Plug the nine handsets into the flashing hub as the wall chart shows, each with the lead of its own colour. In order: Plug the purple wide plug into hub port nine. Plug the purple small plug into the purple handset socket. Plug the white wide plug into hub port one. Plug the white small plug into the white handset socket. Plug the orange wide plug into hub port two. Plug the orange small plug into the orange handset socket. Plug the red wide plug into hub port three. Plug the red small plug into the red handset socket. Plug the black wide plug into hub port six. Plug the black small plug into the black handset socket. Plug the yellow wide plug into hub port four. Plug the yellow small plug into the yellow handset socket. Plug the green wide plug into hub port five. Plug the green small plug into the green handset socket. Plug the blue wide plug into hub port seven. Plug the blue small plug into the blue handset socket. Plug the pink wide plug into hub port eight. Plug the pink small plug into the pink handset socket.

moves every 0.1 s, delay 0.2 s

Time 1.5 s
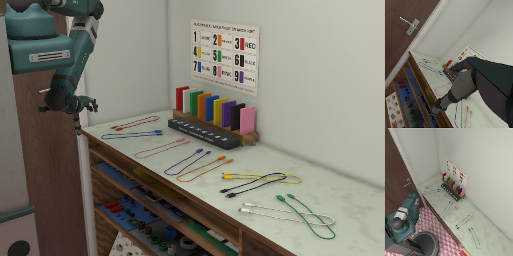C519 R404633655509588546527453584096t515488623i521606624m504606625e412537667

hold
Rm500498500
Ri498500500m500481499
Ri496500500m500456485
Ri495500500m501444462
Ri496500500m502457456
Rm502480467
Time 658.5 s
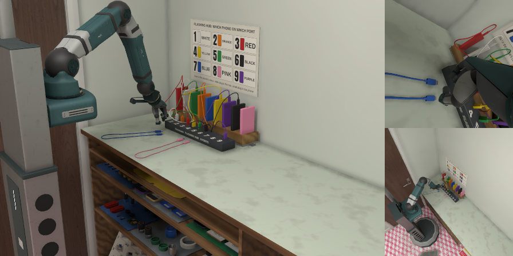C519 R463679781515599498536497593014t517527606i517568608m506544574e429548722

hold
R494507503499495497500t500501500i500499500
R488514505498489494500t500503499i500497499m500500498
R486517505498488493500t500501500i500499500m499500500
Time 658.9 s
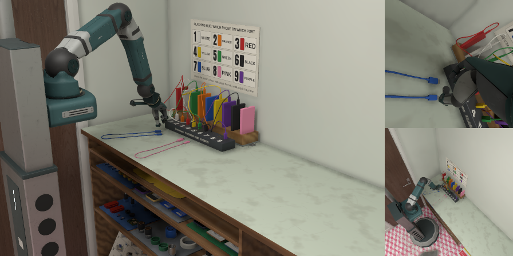C519 R463680781516599498536496593014t517527606i517568608m506544574e428549723

R489516504499491494500m500500501
R493513502499494497500m500500501
R496510501
R498509500500499500500
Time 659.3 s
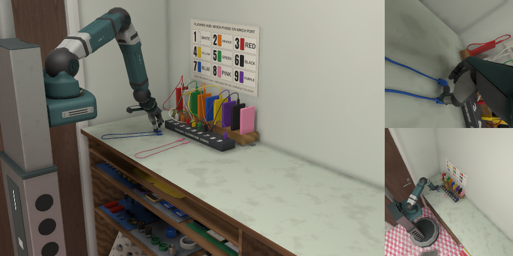C519 R458687782525597498521496598012t517528606i517566608m506543574e427554727

R500507500
R500504500
R500503499500500500500
R500503500t500505500i500495500
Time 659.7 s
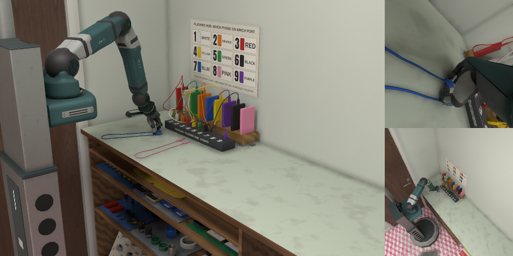C519 R458690783526597498519497598012t517528606i517567608m506543574e427556727

hold
hold
Ri501495500
Rt500499500i500498500
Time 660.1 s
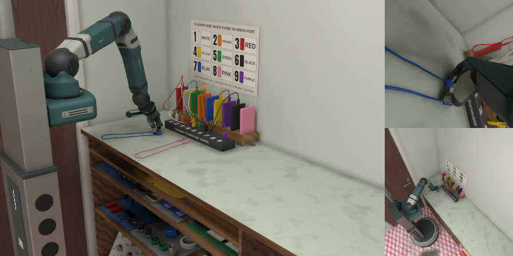C519 R458690783526597498519497598007t518531606i518563608m506543574e427556727

R499503499i500498499m500500499
Rt500500499i500497499m500500497
R499501498t500501499
R499498498t501502499i501497499m500500497
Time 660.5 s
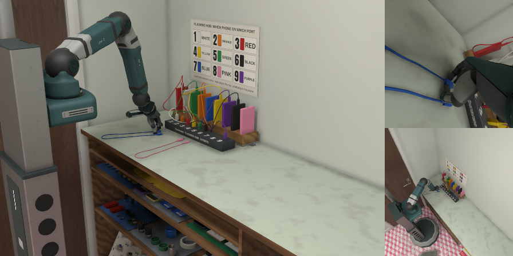C519 R458690783526597498519497598006t517531606i518561607m506543573e427557727

R500496499t500503499i500497499m500500497
R500495500t500503500m500500497
Ri501496499m500500497
Ri501496499m500500497
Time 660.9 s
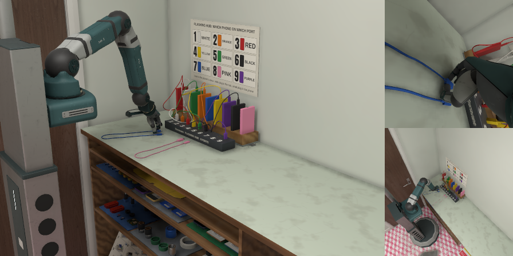C519 R458689782526597498519497598004t518532605i518561607m506543569e427555727

Rm500500497
Rt500503499i500496498
R500497500t500504498i500495497m500501498
R499484500t500507497i501492496
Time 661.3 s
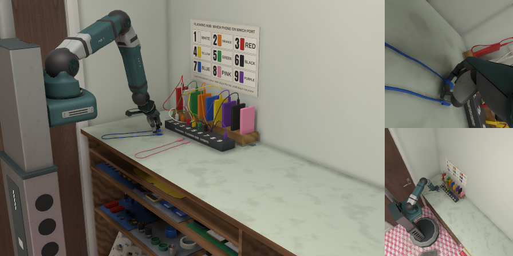C519 R458688782526597498519497598004t518532606i518560608m506543566e427555727

R498469499t501509496i502490495
R495459497500501501500m500501499
R493455495501502502500m500501498
R491452494501503503500t500509496
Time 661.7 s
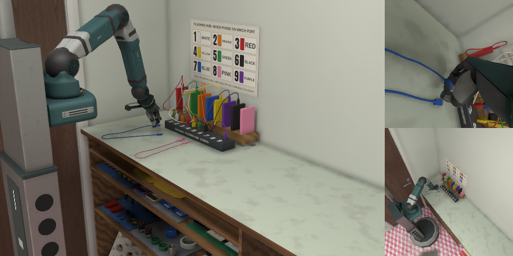C519 R457679782526597498519496598004t518533606i518560608m506544565e426549725

R489449494501503504500
R488448493501504504500
R487447493501504505500
R488447493501504505500
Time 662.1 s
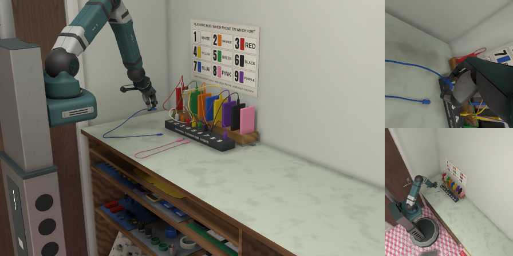C519 R452656779521598500524495597005t518533606i518560608m506545563e418527713

R489447493501504505500
R490446494501504504500
R491445495501503504500
R492445496500503504500
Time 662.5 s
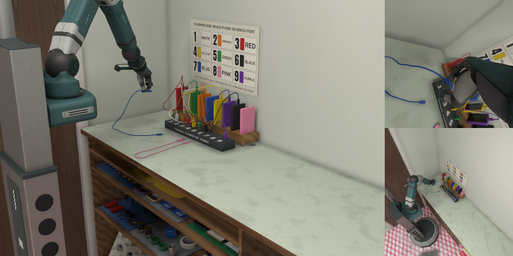C519 R447635777515599501530495595005t518533606i518560608m506545563e411515703

R493445497500503503500
R494445497500502503500
R494445497500502502500
R494444498500502503500
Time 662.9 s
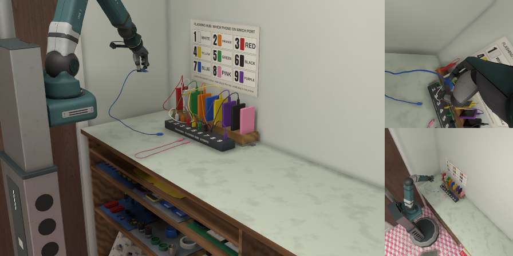C519 R444612775510599501534495594005t518533606i518560608m506545563e403505687

R494445497500502503500
R495445497501502502500
R495445497501502502500
R494446497500502503500
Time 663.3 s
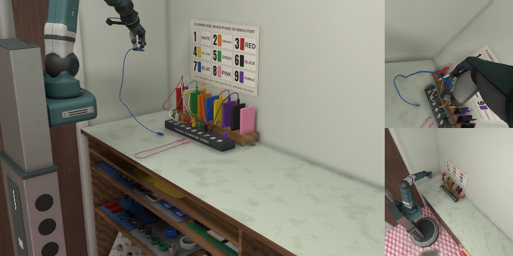C519 R441585773507600502538495593005t518533606i518560608m506545563e394499671

R494447497500503503500
R495450498
R496456498500502502500
R496465498500502502500
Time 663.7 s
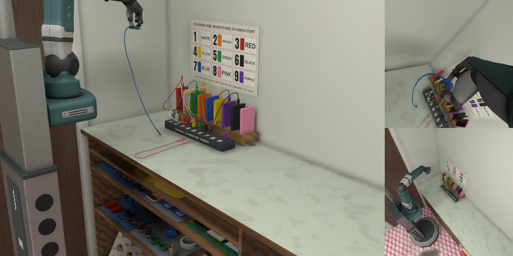C519 R439565772504600503541496591005t518533606i518560608m506545563e391498665

R497473499
R498485499
hold
R500500501
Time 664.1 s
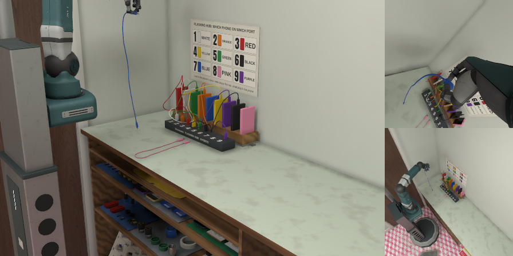C519 R437551771502600503542497591005t518533606i518560608m506545563e390498662

hold
R500500500
hold
hold
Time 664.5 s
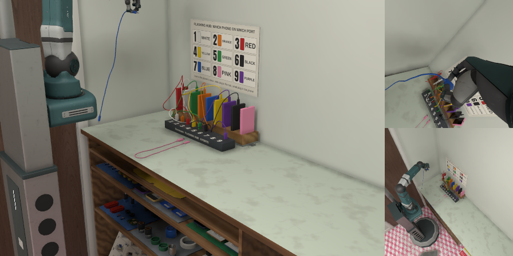C519 R437550771502600503542497591005t518533606i518560608m506545563e390498662

hold
hold
hold
hold
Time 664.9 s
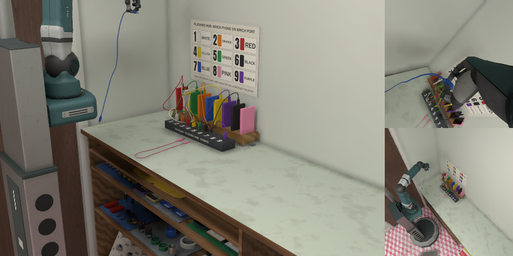C519 R437550771502600503542497591005t518533606i518560608m506545563e390498662

hold
hold
hold
hold
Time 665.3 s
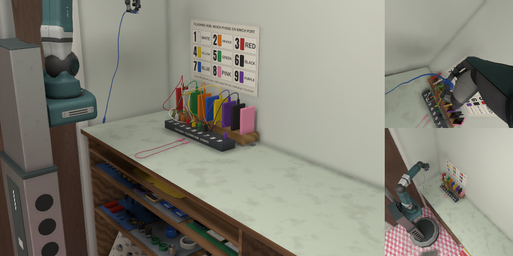C519 R437550771502600503542497591005t518533606i518560608m506545563e390498662

hold
hold
hold
hold
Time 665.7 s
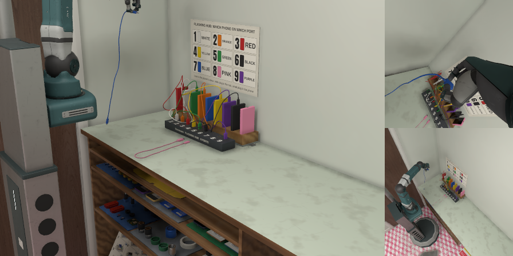C519 R437550771502600503542497591005t518533606i518560608m506545563e390498662

hold
hold
hold
hold
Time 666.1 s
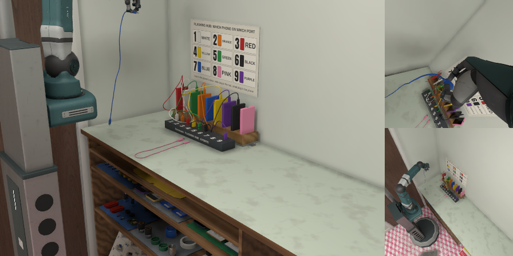C519 R437550771502600503542497591005t518533606i518560608m506545563e390498662

hold
hold
hold
hold
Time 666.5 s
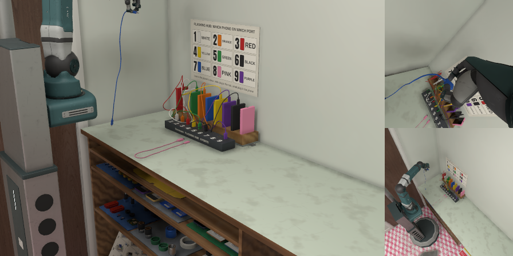C519 R437550771502600503542497591005t518533606i518560608m506545563e390498662

hold
hold
hold
hold
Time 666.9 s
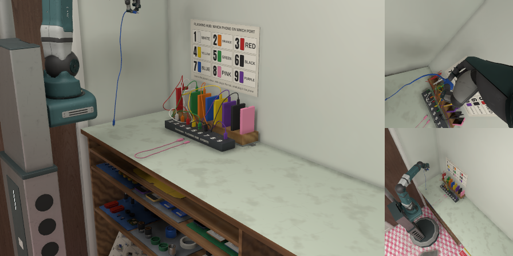C519 R437550771502600503542497591005t518533606i518560608m506545563e390498662

hold
hold
hold
hold
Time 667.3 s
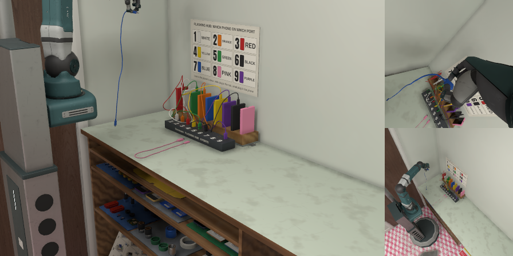C519 R437550771502600503542497591005t518533606i518560608m506545563e390498662

Ri502490494
hold
hold
hold
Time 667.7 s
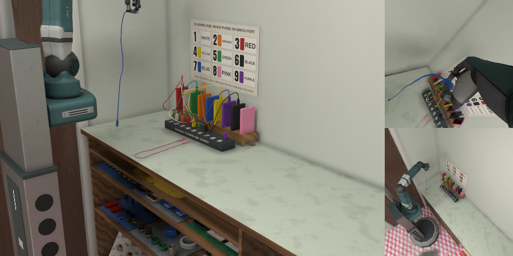C519 R437550771502600503542497591005t518533606i518560608m506545563e390498662

hold
hold
hold
hold
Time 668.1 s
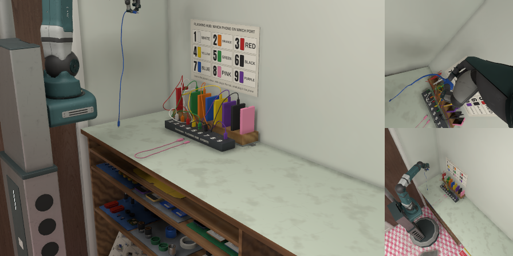C519 R437550771502600503542497591005t518533606i518560608m506545563e390498662

hold
hold
hold
hold
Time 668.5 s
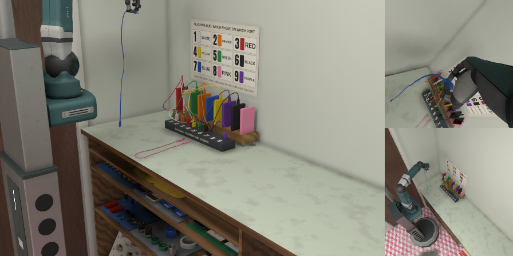C519 R437550771502600503542497591005t518533606i518560608m506545563e390498662

hold
hold
hold
hold
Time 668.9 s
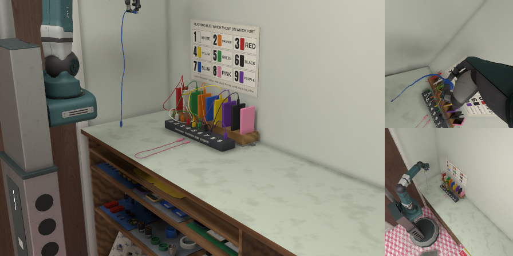C519 R437550771502600503542497591005t518533606i518560608m506545563e390498662

hold
hold
hold
hold
